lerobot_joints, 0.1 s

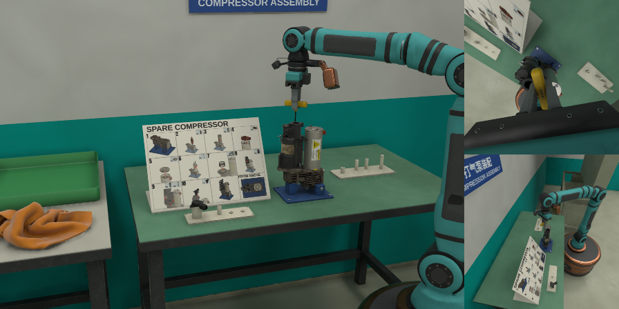R joints -26 -3 92 0 91 166, 565 243 1066, 0 0 -100, 64 -77 0, 17. Camera -814 1163 1444, 85 -42 -32, -44 -90 0
{"j1.pos": -25.7, "j2.pos": -3.5, "j3.pos": 92.4, "j4.pos": 0.0, "j5.pos": 90.9, "j6.pos": 166.1, "grip.pos": 16}

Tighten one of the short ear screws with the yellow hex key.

{"j1.pos": -25.7, "j2.pos": -3.4, "j3.pos": 92.1, "j4.pos": 0.0, "j5.pos": 91.1, "j6.pos": 134.6, "grip.pos": 0}
